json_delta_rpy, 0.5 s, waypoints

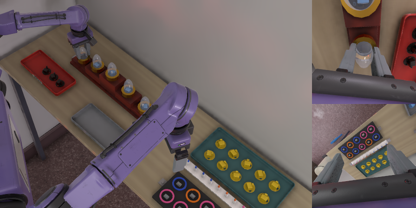R 520 -212 415, 0 0 -100, 0 100 0, 94. L 436 534 73, 0 0 -100, -98 -22 0, 34. Base. Camera 260 -685 1323, 24 55 -80, 94 -35 5

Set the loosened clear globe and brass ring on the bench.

{"right": {"position": {"x": 0.3, "y": -0.2, "z": 0.1}}, "left": {"position": {"x": 12.8, "y": 5.9, "z": 80.0}, "rotation": {"roll": 0.2, "pitch": 0.0, "yaw": -0.8}, "grip": 0.33}}
